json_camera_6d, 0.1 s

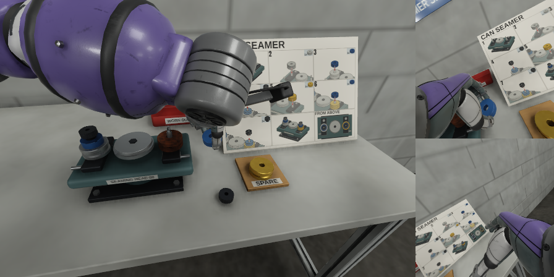R 394 -17 219, -64 14 76, 66 -41 63, 96, tips 15 -12 123, 21 106 124, 4 106 125, -13 107 122. L 8 -8 400, 9 64 76, 30 71 -63, 35, tips 15 -20 124, 24 -70 125, 6 -70 126, -10 -43 56. Base. Camera 343, 0 -81 -59
{"right": {"position": [0.394, -0.017, 0.219], "rotation": [-0.396, -0.903, -0.169, 0.658, -0.407, 0.633], "gripper": 0.096, "thumb": [0.015, -0.012, 0.123], "index": [0.021, 0.106, 0.124], "middle": [0.004, 0.106, 0.125], "ring": [-0.013, 0.107, 0.122]}, "left": {"position": [0.008, -0.008, 0.400], "rotation": [0.948, -0.290, 0.130, 0.304, 0.712, -0.633], "gripper": 0.035, "thumb": [0.015, -0.020, 0.124], "index": [0.024, -0.070, 0.125], "middle": [0.006, -0.070, 0.126], "ring": [-0.010, -0.043, 0.056]}, "base": [0.000, 0.000, 0.000]}

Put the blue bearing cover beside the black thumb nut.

{"right": {"position": [0.393, -0.017, 0.219], "rotation": [-0.395, -0.903, -0.170, 0.658, -0.407, 0.634], "gripper": 0.096, "thumb": [0.015, -0.012, 0.123], "index": [0.021, 0.106, 0.124], "middle": [0.004, 0.106, 0.125], "ring": [-0.013, 0.107, 0.122]}, "left": {"position": [0.022, 0.030, 0.426], "rotation": [0.952, -0.260, 0.163, 0.300, 0.673, -0.677], "gripper": 0.020, "thumb": [0.016, -0.037, 0.121], "index": [0.023, -0.062, 0.124], "middle": [0.006, -0.061, 0.123], "ring": [-0.010, -0.043, 0.056]}, "base": [0.000, 0.000, 0.000]}
